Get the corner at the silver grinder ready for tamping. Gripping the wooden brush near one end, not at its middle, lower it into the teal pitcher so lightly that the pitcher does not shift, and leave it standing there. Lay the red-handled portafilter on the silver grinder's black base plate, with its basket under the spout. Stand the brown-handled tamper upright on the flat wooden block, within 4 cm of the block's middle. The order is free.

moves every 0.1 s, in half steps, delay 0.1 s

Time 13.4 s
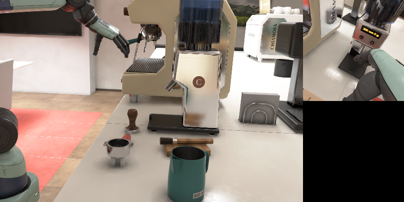C515 R461530536503593536600496503096t515488623i521606624m504606625r487607622l472604602e358493454

hold
Rm500498500
Ri498500500m500481499r500489501l500498501
Ri496500500m500456485r500458494l502476507
Ri495500500m502445462r502437467l506446496
Rm502460457r503450448l507439468
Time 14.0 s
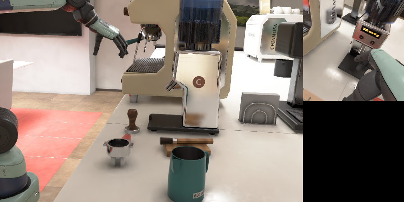C515 R461530536503593536600496503080t515488623i517606624m504560609r488562613l474576609e358493454

Ri498500500m502483470l505462455
Rl501489465
Rm500499494l500500486
Rt500501500i500499500m500500495r500501495l500502494
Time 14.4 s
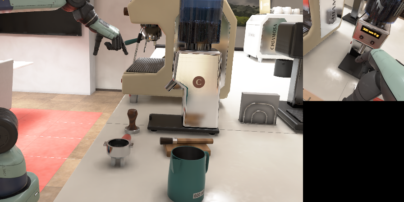C515 R461530536503593536600496503071t515488623i515605624m506543578r490539571l478538563e358493454

R507508492504500498500t500512501i500489501
R520518478509500495500t500514501i500487501
R537538455517500493500t500515501i500485501
R555554437524502490500t500513500i500486500
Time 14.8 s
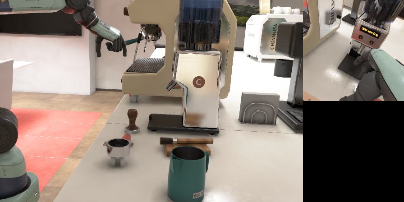C515 R464533533505592540600494503050t515502624i516591625m506544574r490540566l478539560e357493453

R566568420528506489500t500513500i500487500
R573574411533510489500t500513500i500488500
R573576407534516491500t500511500i500489500
R572578405533522494500t500508500i500495500
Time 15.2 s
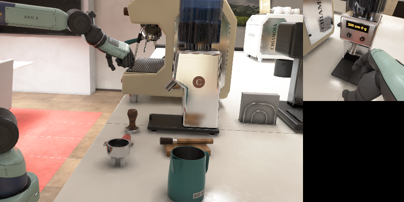C515 R475543521510584554599489498029t515516624i516577625m506544574r490540566l479539560e356494451

R566576408531530495500t500502500i500496500
R562574412529536498500t500502500
R554566419525542500500i500496500
R546560425523544501500t500509498i500491498m500500498r500500497l500500498
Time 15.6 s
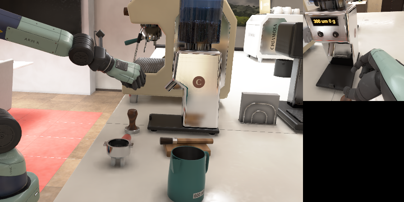C515 R487555506523572565597488479022t515521624i516571625m506544574r490540566l479539560e362493448

R537552433519546501500t500503499i500497499m500500499r500500499l500500499
R532548440516546500500t500499500i499503500m500500501
R526540450512544501500r500500501l501500501
R521532459510540502500m500500501r500500501
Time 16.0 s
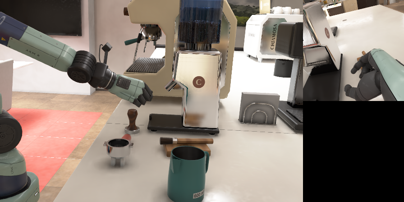C515 R495565494542564564586494449018t515523624i515570625m506543574r490540565l479539559e367491453

R516526466507538501500e511492560
R516526466507540501500
R514528463507544501500
R512528464507546501500
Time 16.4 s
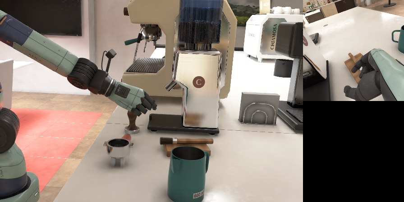C515 R499569487557561555571497430020t515522624i515571625m506543574r490540566l479540559e370490462

R509526466505548502500
R507524471504548500500
R506522474503548501500
R505520475502548499500
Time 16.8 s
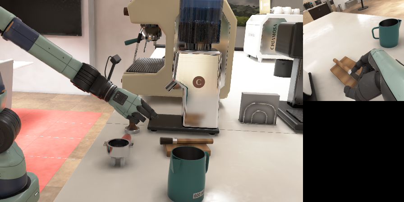C515 R501574481570560539548500412020t515522624i515571625m506543574r490540566l479540560e376489463

R504516478502548499500
R503514480502546499500
R502514483499544498500
R502512487499536498500
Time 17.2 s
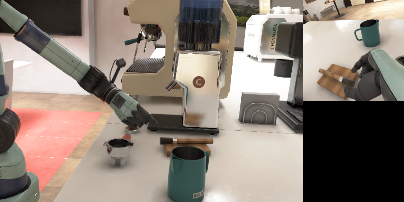C515 R502576476578559518522501402020t515522624i515571625m506543574r490540566l479540560e385489465

R502508490499526498500
R500504496500514500500
R499502498500506500500
hold
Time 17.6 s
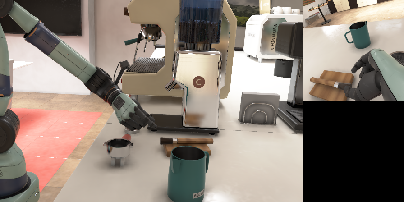C515 R502577475580559508510500401020t515522624i515571625m506543574r490540566l479540560e390489467

hold
R509512500
R521524500
R535544502
R542556502500502500500
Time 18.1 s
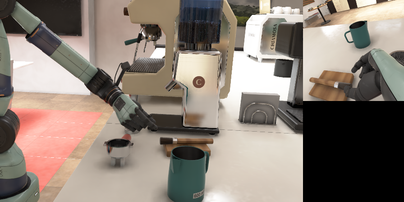C515 R504580475580559508510500401020t515522624i515571625m506543574r490540566l479540560e395489468

R545558503
R542550502
R532538501
R523526501
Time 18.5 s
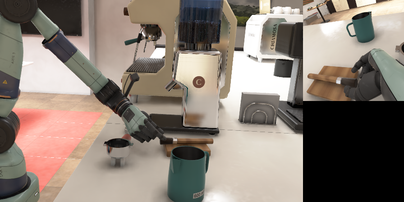C515 R511588475580559507509500400020t515522624i515571625m506543574r490540566l479540560e406492471

R512516501
hold
hold
hold
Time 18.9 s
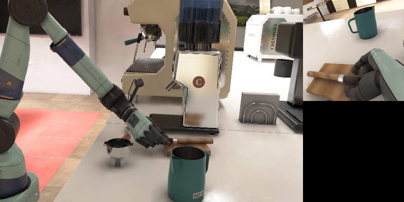C515 R514592475580559507509500400020t515522624i515571625m506543574r490540566l479540560e411493472

Rt500505500i500496500
hold
Rt500505500
Rt500504500i500496500
Rt500503500i500496500
